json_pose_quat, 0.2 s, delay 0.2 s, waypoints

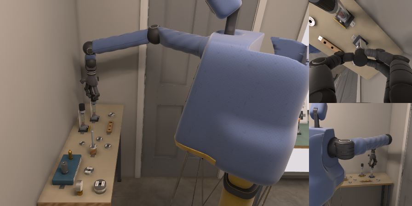R 951 -160 173, 0 0 -100, 94 -34 0, 26, tips 0 -26 159, 15 19 159, -15 24 161. Base. Camera -164 943 913, 44 -78 -44, -86 -51 6
{"arm": {"position": [0.951, -0.160, 0.173], "rotation": [0.000, 0.818, 0.576, 0.000], "gripper": 0.026, "thumb": [0.000, -0.026, 0.159], "index": [0.015, 0.019, 0.159], "middle": [-0.015, 0.024, 0.161]}, "base": [0.000, 0.000, 0.000]}

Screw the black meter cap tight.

{"arm": {"position": [0.950, -0.160, 0.173], "rotation": [0.000, 0.820, 0.573, -0.002], "gripper": 0.011, "thumb": [0.000, -0.017, 0.155], "index": [0.015, 0.016, 0.157], "middle": [-0.015, 0.015, 0.157]}}
